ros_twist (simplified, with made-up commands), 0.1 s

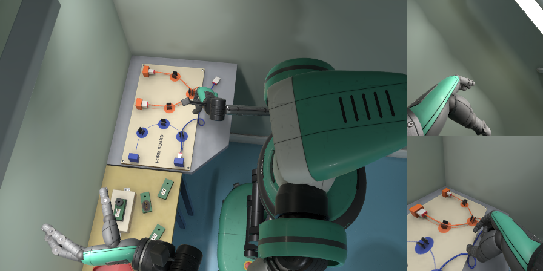R 339 -342 83, 38 2 -92, 6 -100 0, 18, tips 15 23 124, 15 70 126, 7 43 74, -10 40 66, -22 39 59. L 461 217 702, 65 -76 2, -76 -65 0, 96, tips 15 12 123, 21 -106 124, 4 -106 125, -13 -107 122, -28 -104 102. Base. Camera 181 371 1440, 8 -40 -91, -99 -9 -4

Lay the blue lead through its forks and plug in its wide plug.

right_twist: {linear: {x: -0.019, y: -0.069, z: 0.000}, angular: {x: 0.00, y: -0.01, z: -0.73}}
right_gripper: {position: 0.019}
right_thumb: {thumb_x: 0.000, thumb_y: 0.000, thumb_z: 0.000}
right_index: {index_x: 0.000, index_y: 0.000, index_z: 0.000}
right_middle: {middle_x: 0.000, middle_y: 0.000, middle_z: 0.000}
right_ring: {ring_x: 0.000, ring_y: 0.000, ring_z: 0.000}
right_little: {little_x: 0.000, little_y: 0.000, little_z: 0.000}
left_twist: {linear: {x: 0.000, y: 0.000, z: 0.000}, angular: {x: 0.00, y: 0.00, z: 0.00}}
left_gripper: {position: 0.096}
left_thumb: {thumb_x: 0.000, thumb_y: 0.000, thumb_z: 0.000}
left_index: {index_x: 0.000, index_y: 0.000, index_z: 0.000}
left_middle: {middle_x: 0.000, middle_y: 0.000, middle_z: 0.000}
left_ring: {ring_x: 0.000, ring_y: 0.000, ring_z: 0.000}
left_little: {little_x: 0.000, little_y: 0.000, little_z: 0.000}
cmd_vel: {linear: {x: 0.000, y: 0.000}, angular: {z: 0.00}}
